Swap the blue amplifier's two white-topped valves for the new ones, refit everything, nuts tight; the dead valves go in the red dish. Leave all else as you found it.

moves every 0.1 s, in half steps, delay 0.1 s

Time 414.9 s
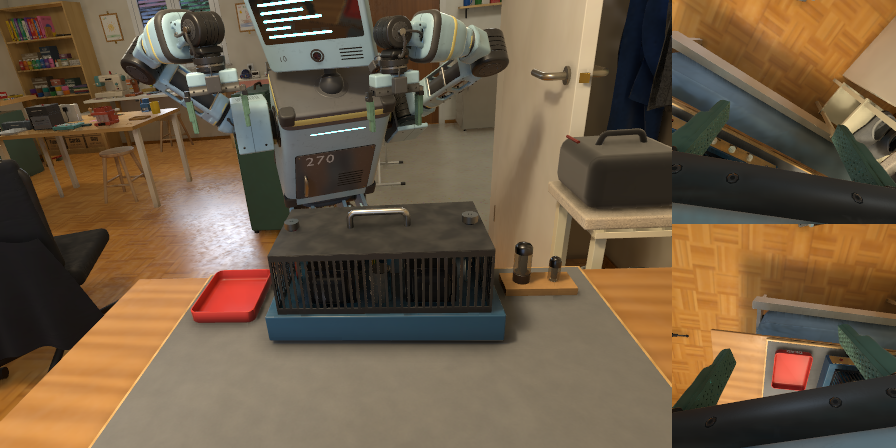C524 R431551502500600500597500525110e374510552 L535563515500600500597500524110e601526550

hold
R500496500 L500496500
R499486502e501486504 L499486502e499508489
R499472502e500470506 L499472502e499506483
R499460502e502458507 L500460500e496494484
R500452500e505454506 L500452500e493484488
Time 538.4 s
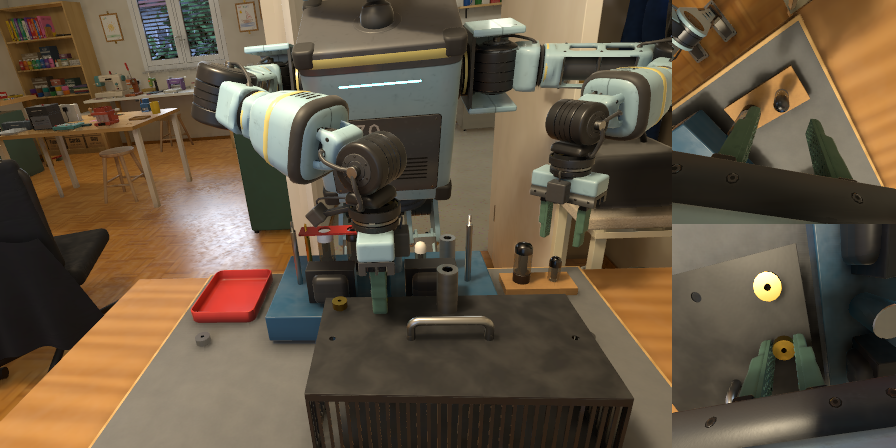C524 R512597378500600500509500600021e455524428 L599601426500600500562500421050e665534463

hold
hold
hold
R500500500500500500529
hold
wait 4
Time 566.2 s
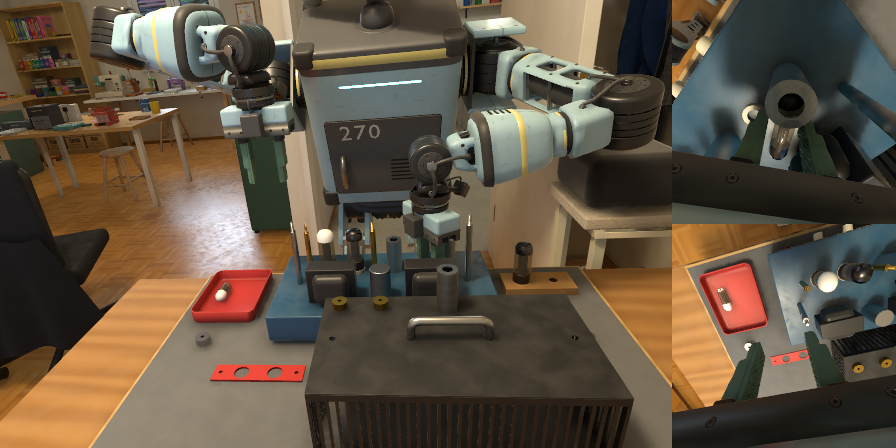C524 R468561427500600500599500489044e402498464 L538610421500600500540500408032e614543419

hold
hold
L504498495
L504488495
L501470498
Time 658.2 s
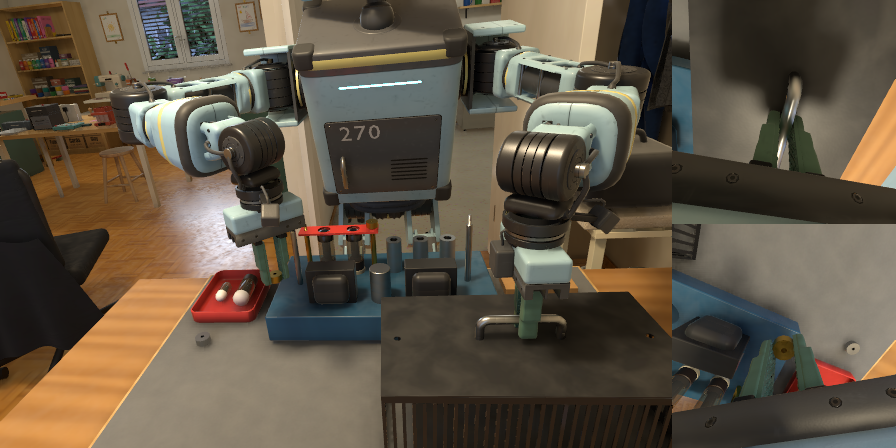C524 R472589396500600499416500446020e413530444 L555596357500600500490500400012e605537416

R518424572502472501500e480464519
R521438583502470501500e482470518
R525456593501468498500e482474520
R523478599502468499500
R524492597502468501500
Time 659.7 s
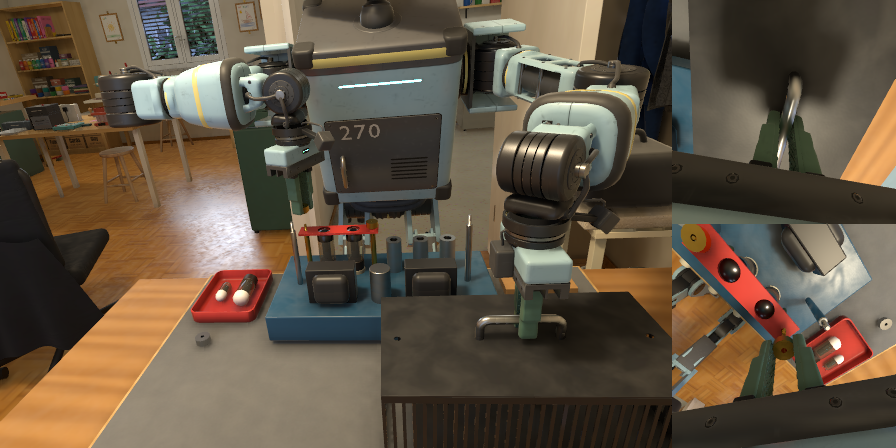C524 R481580433500600500445500416020e406524450 L555596357500600500490500400012e605537416

R500530500e498510499
R500522500
R500518500
R500518500
hold
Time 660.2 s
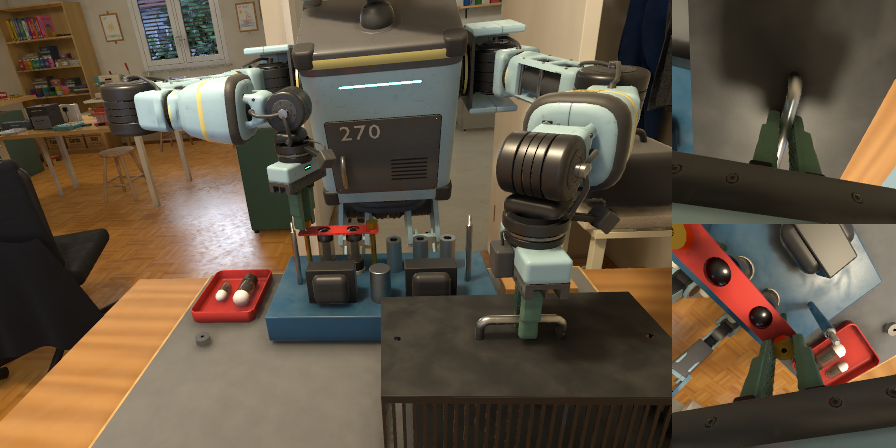C524 R481587433500600500446500416020e406527450 L555596357500600500490500400012e605537416

hold
R500502500500548500500
R500502500500594500500
R500502500500614500500e502498499
R500502500500618500500
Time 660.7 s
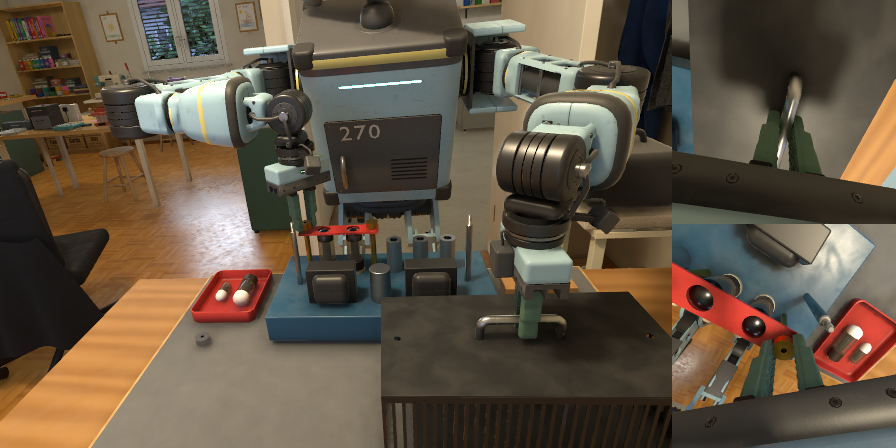C524 R481588433500600500415500447020e406529450 L555596357500600500490500400012e605537416

R500502500500618500500
R500502500500616500500e500500500
R500502500500618500500
R500502500500618500500
R500502500500618500500e502500499
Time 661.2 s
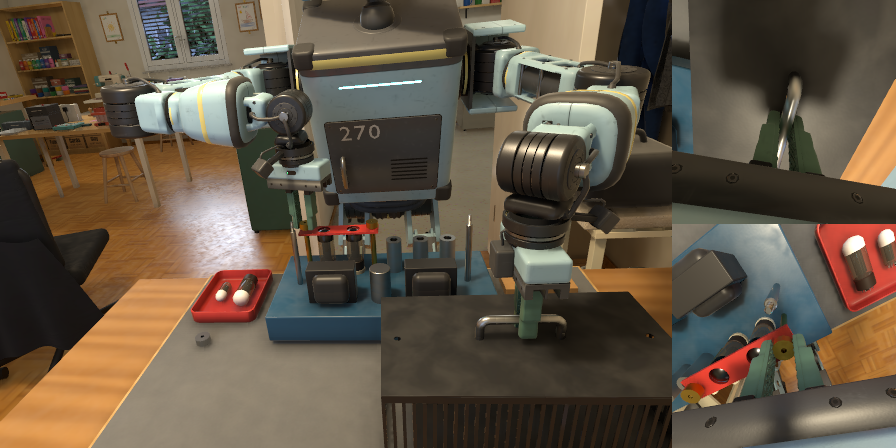C524 R481588433500600500408500539020e406528450 L555596357500600500490500400012e605537416

R500502500500616500500
R500502500500616500500
R500502500500618500500e500502500
R500502500500618500500
R500502500500618500500
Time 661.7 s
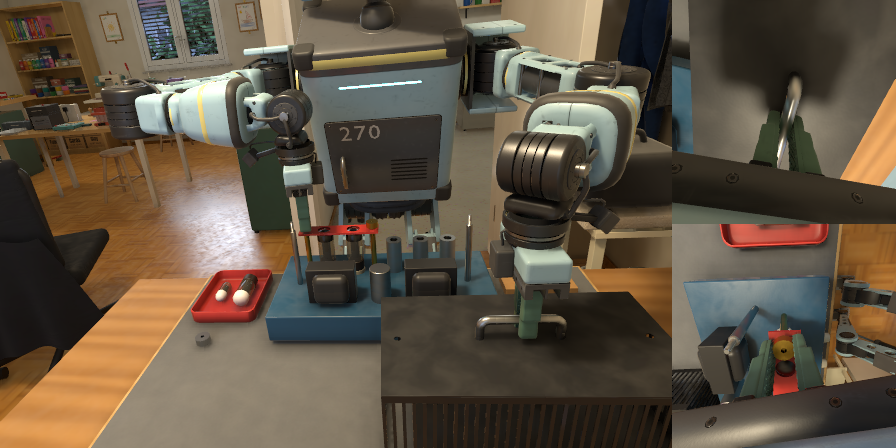C524 R481588433500600500502500600020e406529450 L555596357500600500490500400012e605537416

R500502500500616500500e500500500
R500502500500616500500
R500502500500616500500
R500502500501616498500e495500503
R500502500501618498500
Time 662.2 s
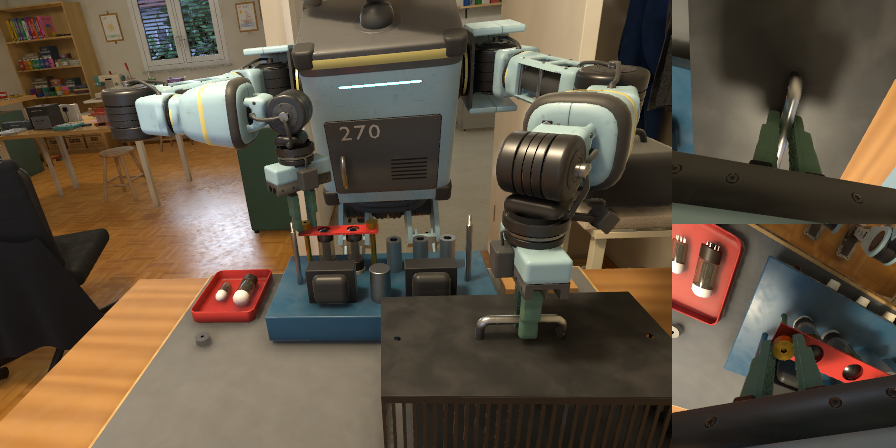C524 R481588433500600500589500546020e406529450 L555596357500600500490500400012e605537416

R500502500500616500500
R500502500500616500500e500500500
R500502500501618498500
R500502500501618498500
R500502500500616500500e500500500
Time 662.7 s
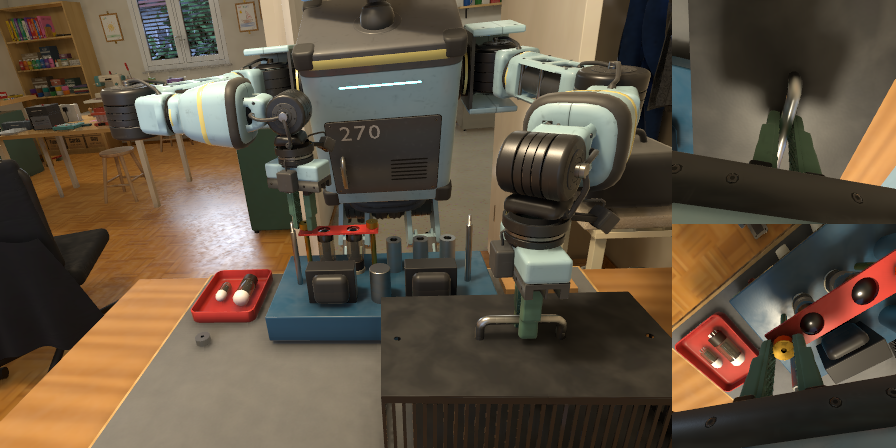C524 R481588433500600500589500454020e406529450 L555596357500600500490500400012e605537416

R500502500500616500500
R500502500501610498500
R500502500501570498500
R500502500500524500500
hold
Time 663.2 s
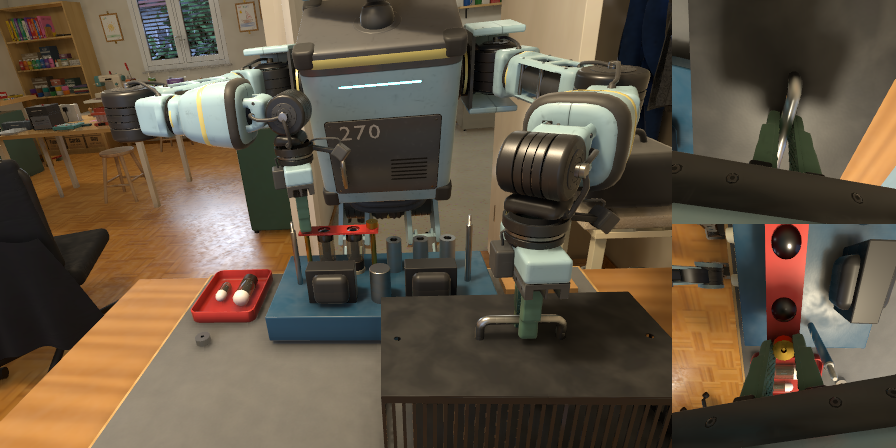C524 R481588433500600500515500401020e406530450 L555596357500600500490500400012e605537416

hold
R500500500500500500500
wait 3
R500500500500490500510
R500502500500474500509
R500502500500438500500
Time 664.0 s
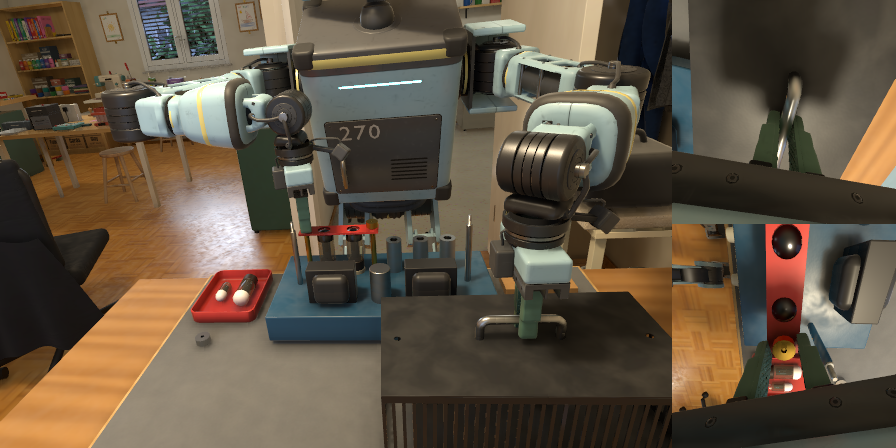C524 R481588433500600500518500402030e406530450 L555596357500600500490500400012e605537416

R500500500500402500500
R500500500500384500500e500494500
R500500500500380500500
R500500500500380500500
R499500502500380500500
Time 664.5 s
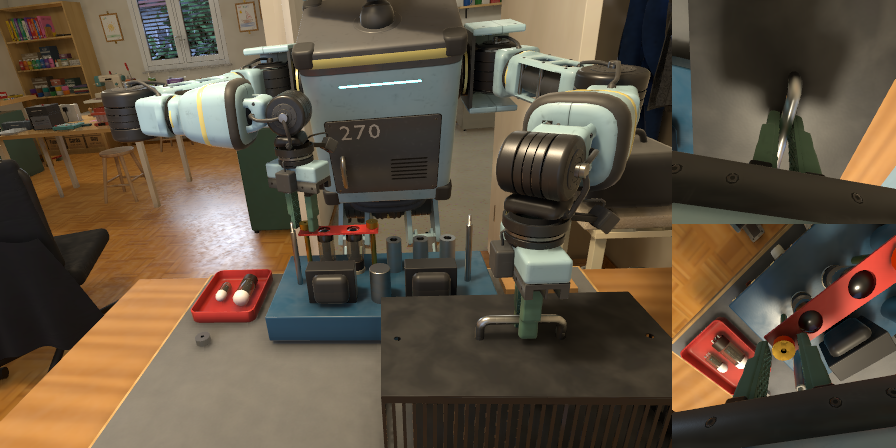C524 R481588433500600500590500456029e406530450 L555596357500600500490500400012e605537416

R500500500500380500500e498496499
R500500500500380500500
R500500500500380500500
R500500500500382500500e500496500
R500500500500380500500
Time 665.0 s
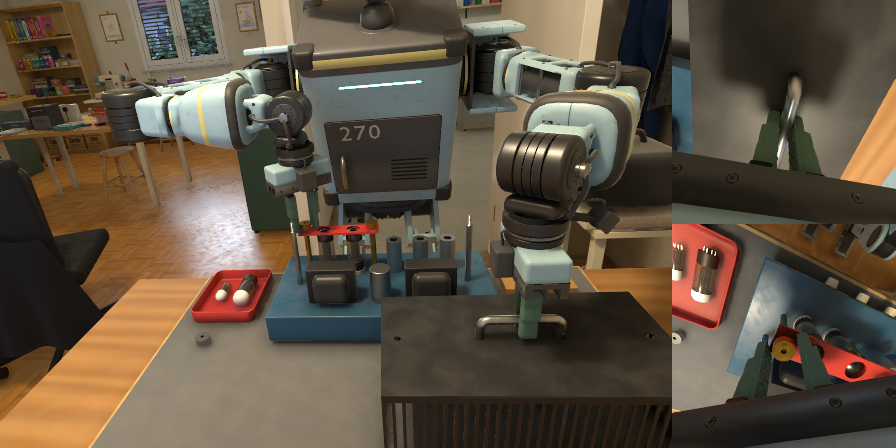C524 R481588433500600500580500561029e406530450 L555596357500600500490500400012e605537416

R500498500500380500500
R500500500500382500500e498498499
R500500500498380499500
R500500500498380499500
R500500500500380500500e500496500
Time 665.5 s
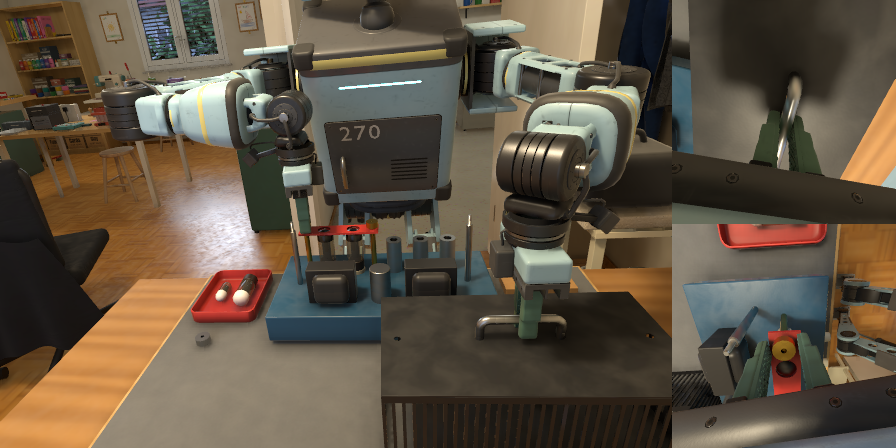C524 R481588433500600500482500598029e406529450 L555596357500600500490500400012e605537416

R500500500500380500500
R500500500500382500500
R499500502500380500500e500498500
R500500500500380500500
R500500500498380499500
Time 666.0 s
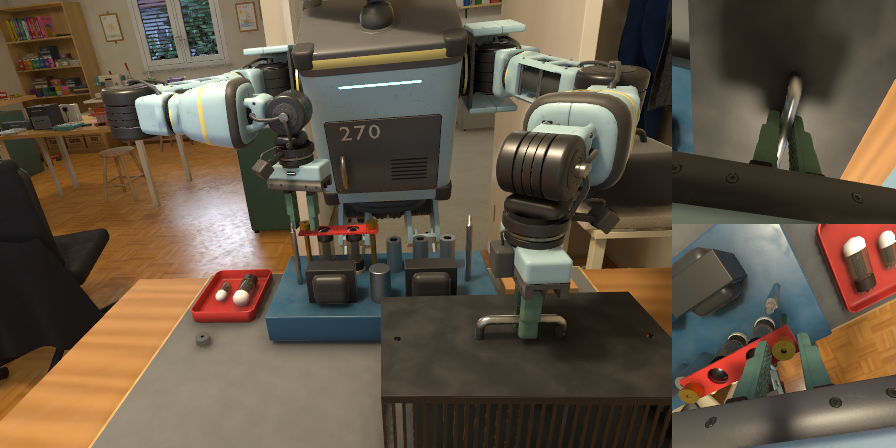C524 R481588433500600500404500528029e406529450 L555596357500600500490500400012e605537416

R500500500498380499500e502496501
R500500500500382500500
R500498500500390500500
R500500500500430500500
R500500500500472500500
